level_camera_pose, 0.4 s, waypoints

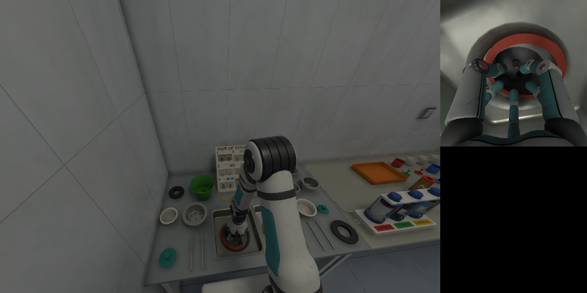R 91 864 393, 1 100 0, -43 0 90, 47, tips 0 -32 146, 30 -10 147, 19 26 147, -17 25 146, -26 -10 145. Base. Camera 1648, 0 57 82, 100 0 0
R523716348501600500457500590047t500500500i500500500m500500500r500500500l500500500 B500500500

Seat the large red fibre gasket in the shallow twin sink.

R523712349509600505446500584029t500509497i488504496m492490496r506491497l509504497 B500499500
